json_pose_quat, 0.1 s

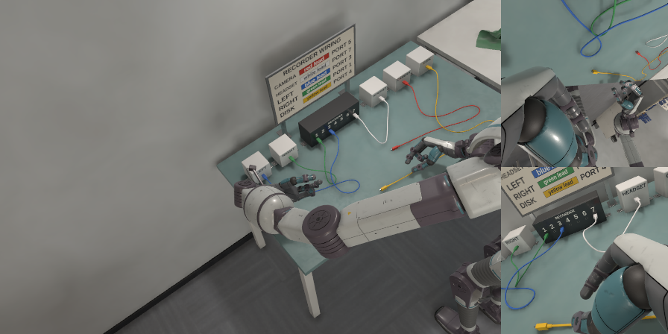R 428 45 75, 19 78 -60, 96 -28 -7, 10, tips 21 37 153, 23 80 155, 9 54 93. L 537 425 215, -49 -77 41, 18 37 91, 11, tips 21 -36 153, 23 -80 155, 9 -54 93. Base. Camera -248 924 1560, 58 -21 -79, -55 -81 -19
{"right": {"position": [0.428, 0.045, 0.075], "rotation": [0.295, -0.725, -0.521, -0.340], "gripper": 0.010, "thumb": [0.021, 0.037, 0.153], "index": [0.023, 0.080, 0.155], "middle": [0.009, 0.054, 0.093]}, "left": {"position": [0.537, 0.425, 0.215], "rotation": [0.812, 0.517, -0.163, -0.217], "gripper": 0.011, "thumb": [0.021, -0.036, 0.153], "index": [0.023, -0.080, 0.155], "middle": [0.009, -0.054, 0.093]}, "base": [0.000, 0.000, 0.000]}

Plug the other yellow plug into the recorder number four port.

{"right": {"position": [0.416, 0.076, 0.063], "rotation": [0.284, -0.707, -0.552, -0.338], "middle": [0.008, 0.054, 0.093]}, "left": {"middle": [0.009, -0.054, 0.092]}}
